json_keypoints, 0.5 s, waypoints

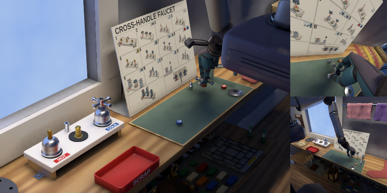R 500 -253 71, -1 -1 -100, 83 -56 0, 7, tips 15 31 124, 15 62 126, 7 43 66, -10 40 58, -21 40 53. Base. Camera -370 872 734, 64 -61 -47, -69 -73 1
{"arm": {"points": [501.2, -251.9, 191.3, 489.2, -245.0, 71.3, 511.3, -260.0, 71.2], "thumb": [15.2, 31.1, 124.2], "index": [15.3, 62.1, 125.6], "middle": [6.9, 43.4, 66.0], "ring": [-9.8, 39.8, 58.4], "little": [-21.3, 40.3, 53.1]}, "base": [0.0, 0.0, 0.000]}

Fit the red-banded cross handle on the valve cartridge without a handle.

{"arm": {"points": [499.6, -125.7, 230.4, 489.7, -123.5, 110.5, 508.8, -129.3, 110.4], "thumb": [16.3, 47.5, 119.1], "index": [18.3, 45.0, 119.4], "middle": [6.9, 44.4, 63.1], "ring": [-10.6, 41.5, 56.1], "little": [-21.5, 42.0, 50.9]}, "base": [0.0, -0.1, 0.000]}
